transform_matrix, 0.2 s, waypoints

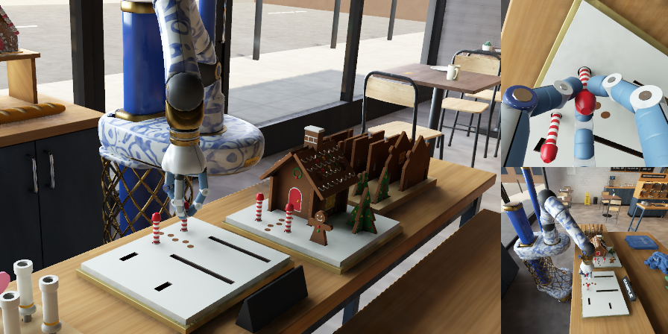R 375 -374 69, 1 1 -100, 100 2 1, 7, tips 0 -11 146, 11 5 146, -11 6 146. Base. Camera 1176 -1193 573, -58 75 -33, 78 63 6
matrix: -0.019 1.000 0.009 0.375 1.000 0.019 0.010 -0.374 0.010 0.009 -1.000 0.069; gripper: 0.007; thumb: 0.000 -0.011 0.146; index: 0.011 0.005 0.146; middle: -0.011 0.006 0.146
base: 0.000 0.000 0.000

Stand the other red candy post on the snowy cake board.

matrix: -0.018 1.000 0.009 0.375 1.000 0.018 0.010 -0.374 0.010 0.009 -1.000 0.068; gripper: 0.011; thumb: 0.000 -0.013 0.146; index: 0.012 0.007 0.146; middle: -0.012 0.007 0.146
